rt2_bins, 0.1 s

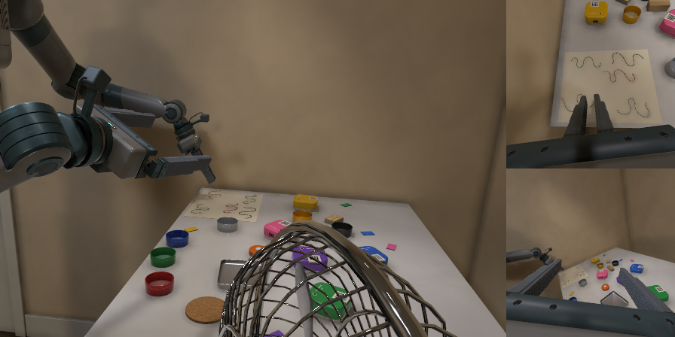R 434 -183 337, 68 72 -15, 62 -67 -40, 128. L 608 464 75, 47 -12 -87, -24 -97 0, 16. Base. Camera 380 -888 478, 26 93 -26, 97 -26 4

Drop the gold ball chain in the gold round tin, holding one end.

0 128 128 128 128 128 128 0 128 128 128 128 128 128 223 128 128 128
